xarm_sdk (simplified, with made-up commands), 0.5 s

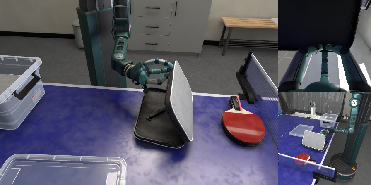R 467 -46 192, 76 59 28, -64 60 48, 11, tips 0 -14 153, 11 6 153, -13 8 153. Camera 894 -543 601, -60 49 -63, 63 78 0
arm.set_servo_cartesian([467.3, -45.7, 191.5, 60.0, 56.4, 102.2])
arm.set_gripper_position(63)
arm.move_thumb(0.0, -13.5, 152.6)
arm.move_index(10.9, 6.3, 152.7)
arm.move_middle(-13.3, 7.7, 153.4)

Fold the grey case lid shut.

arm.set_servo_cartesian([454.8, -55.2, 180.9, 73.4, 59.0, 113.4])
arm.set_gripper_position(157)
arm.move_thumb(0.0, -21.3, 152.5)
arm.move_index(18.6, 10.8, 152.5)
arm.move_middle(-20.2, 11.7, 151.3)
